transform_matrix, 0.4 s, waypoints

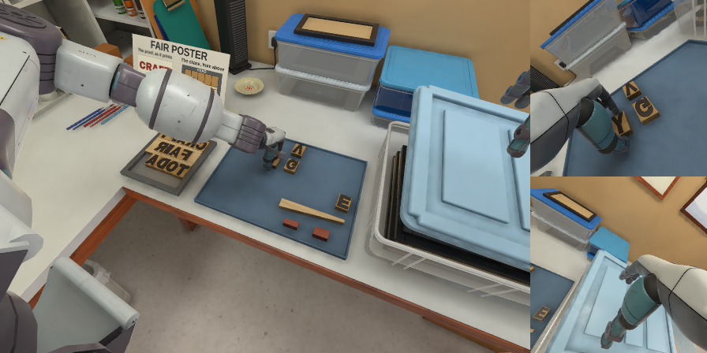R 651 -168 1199, 0 0 -100, 100 0 0, 119, tips 21 -14 152, 30 130 154, 6 130 155. L 673 295 817, 6 0 -100, -100 -7 -6, 36, tips 21 -19 154, 22 -97 155, 8 -54 93. Camera 163 37 1466, 52 30 -80, 50 -87 0
right matrix: -0.001 1.000 -0.002 0.651 1.000 0.001 0.003 -0.168 0.003 -0.002 -1.000 1.199; gripper: 0.119; thumb: 0.021 -0.014 0.152; index: 0.030 0.130 0.154; middle: 0.006 0.130 0.155
left matrix: 0.070 -0.996 0.063 0.673 -0.998 -0.071 0.001 0.295 0.003 -0.063 -0.998 0.817; gripper: 0.036; thumb: 0.021 -0.019 0.154; index: 0.022 -0.097 0.155; middle: 0.008 -0.054 0.093

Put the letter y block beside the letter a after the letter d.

left matrix: 0.070 -0.996 0.064 0.673 -0.998 -0.070 0.001 0.295 0.003 -0.064 -0.998 0.817; gripper: 0.026; thumb: 0.021 -0.026 0.154; index: 0.022 -0.089 0.155; middle: 0.008 -0.054 0.092
